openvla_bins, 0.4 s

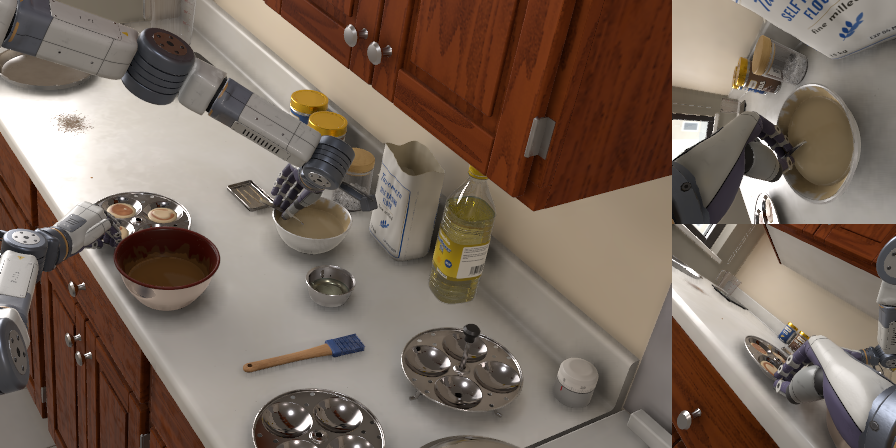R -421 25 1774, 21 35 91, 44 -87 23, 0, tips 15 38 125, 20 51 126, 4 51 124, -13 49 122, -28 49 109. L -88 -24 1861, -57 63 53, -23 50 -84, 4, tips 15 -37 124, 21 -57 125, 4 -56 125, -13 -52 122, -28 -53 110. Base. Camera 1073, 12 -83 -55

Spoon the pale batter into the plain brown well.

128 128 128 128 128 128 1 128 128 128 128 128 128 128 128 128 128 128 128 128 128 128 129 125 126 128 128 128 0 128 128 128 128 128 128 128 128 128 129 129 128 128 128 128 128 128 128
